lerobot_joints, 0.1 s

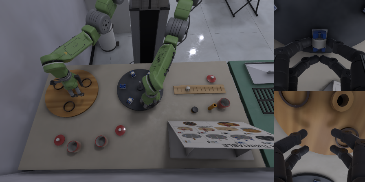R joints 30 2 51 46 138 123 -89, 487 -435 84, 0 0 -100, -96 -28 0, 43, tips 18 -30 147, 18 30 147, -18 29 146, -18 -30 146. L joints -24 28 13 51 143 112 103, 562 -19 37, 1 1 -100, -43 90 0, 23, tips 18 19 146, 18 -20 146, -18 -7 142, -18 8 142. Torso joints 778. Base. Camera 829 -74 774, -43 -3 -90, 0 100 -3
{"right_j1.pos": 30.4, "right_j2.pos": 1.6, "right_j3.pos": 51.5, "right_j4.pos": 46.1, "right_j5.pos": 137.7, "right_j6.pos": 122.7, "right_j7.pos": -89.1, "right_grip.pos": 34, "right_thumb_x.pos": 18.4, "right_thumb_y.pos": -29.7, "right_thumb_z.pos": 146.7, "right_index_x.pos": 18.4, "right_index_y.pos": 29.7, "right_index_z.pos": 146.7, "right_middle_x.pos": -18.4, "right_middle_y.pos": 29.4, "right_middle_z.pos": 146.2, "right_ring_x.pos": -18.4, "right_ring_y.pos": -29.7, "right_ring_z.pos": 146.3, "left_j1.pos": -24.5, "left_j2.pos": 28.4, "left_j3.pos": 13.0, "left_j4.pos": 50.8, "left_j5.pos": 142.9, "left_j6.pos": 112.0, "left_j7.pos": 103.3, "left_grip.pos": 19, "left_thumb_x.pos": 18.4, "left_thumb_y.pos": 19.0, "left_thumb_z.pos": 146.3, "left_index_x.pos": 18.4, "left_index_y.pos": -20.4, "left_index_z.pos": 146.1, "left_middle_x.pos": -18.4, "left_middle_y.pos": -6.9, "left_middle_z.pos": 142.4, "left_ring_x.pos": -18.4, "left_ring_y.pos": 7.6, "left_ring_z.pos": 142.2, "t1.pos": 778.5, "forward.pos": 0.0, "left.pos": 0.0, "turn_left.pos": 0.0}

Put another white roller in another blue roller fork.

{"right_j1.pos": 30.4, "right_j2.pos": 1.6, "right_j3.pos": 51.5, "right_j4.pos": 46.1, "right_j5.pos": 137.7, "right_j6.pos": 122.7, "right_j7.pos": -89.1, "right_grip.pos": 34, "right_thumb_x.pos": 18.4, "right_thumb_y.pos": -29.7, "right_thumb_z.pos": 146.7, "right_index_x.pos": 18.4, "right_index_y.pos": 29.6, "right_index_z.pos": 146.8, "right_middle_x.pos": -18.4, "right_middle_y.pos": 29.4, "right_middle_z.pos": 146.2, "right_ring_x.pos": -18.4, "right_ring_y.pos": -29.5, "right_ring_z.pos": 146.3, "left_j1.pos": -24.5, "left_j2.pos": 28.4, "left_j3.pos": 13.0, "left_j4.pos": 50.8, "left_j5.pos": 142.9, "left_j6.pos": 111.9, "left_j7.pos": 103.3, "left_grip.pos": 21, "left_thumb_x.pos": 18.4, "left_thumb_y.pos": 21.0, "left_thumb_z.pos": 146.3, "left_index_x.pos": 18.4, "left_index_y.pos": -22.3, "left_index_z.pos": 146.1, "left_middle_x.pos": -18.4, "left_middle_y.pos": -9.3, "left_middle_z.pos": 142.3, "left_ring_x.pos": -18.4, "left_ring_y.pos": 9.5, "left_ring_z.pos": 142.1, "t1.pos": 778.4, "forward.pos": 0.0, "left.pos": 0.0, "turn_left.pos": 0.0}
